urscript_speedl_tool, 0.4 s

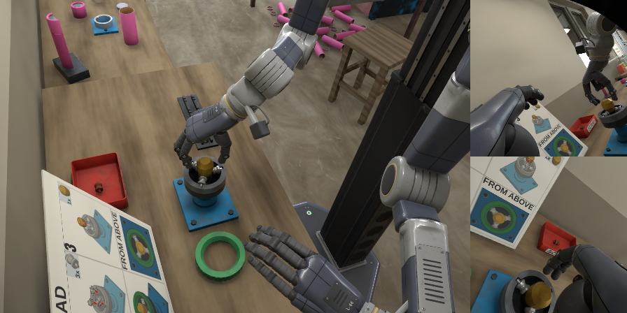R -24 608 523, 0 100 0, -99 0 -11, 54, tips 15 12 125, 24 81 125, 6 82 125, -10 40 66, -22 39 59. L 109 555 266, -53 65 54, 58 74 -33, 96, tips 15 24 116, 21 -119 116, 4 -119 118, -13 -119 114, -29 -116 94. Base. Camera 761, 5 75 66, 100 -6 0

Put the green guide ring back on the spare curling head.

speedl(in_tool([0.001, 0.001, -0.039, 0.00, -0.01, -1.64]), a=5) # right
rq_move(110) # right
set_thumb([0.000, 0.000, 0.000]) # right
set_index([0.000, 0.000, 0.000]) # right
set_middle([0.000, 0.000, 0.000]) # right
set_ring([0.000, 0.000, 0.000]) # right
set_little([0.000, 0.000, 0.000]) # right
speedl(in_tool([0.000, 0.000, 0.000, 0.00, 0.00, 0.00]), a=5) # left
rq_move(0) # left
set_thumb([0.000, 0.000, 0.000]) # left
set_index([0.000, 0.000, 0.000]) # left
set_middle([0.000, 0.000, 0.000]) # left
set_ring([0.000, 0.000, 0.000]) # left
set_little([0.000, 0.000, 0.000]) # left
set_base([0.000, 0.000, 0.000])
